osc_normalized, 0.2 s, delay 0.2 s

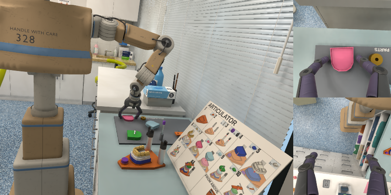R 285 -197 424, 0 0 -100, 0 100 0, 126, tips 0 -74 146, 0 74 147. L 42 442 24, -38 1 -93, 4 100 0, 72, tips 0 45 146, 0 -44 146. Base. Camera 1106 102 509, -88 36 -30, 33 93 15

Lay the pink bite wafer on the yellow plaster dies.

[0.000, 0.000, 0.000, 0.000, 0.000, 0.000, -1.00, 0.000, 0.000, 0.000, 0.000, 0.000, 0.000, 0.000, 0.000, 0.000, 0.000, 0.000, 0.000, 0.09, 0.000, -0.064, 0.000, 0.000, 0.035, -0.002, 0.000, 0.000, 0.000]
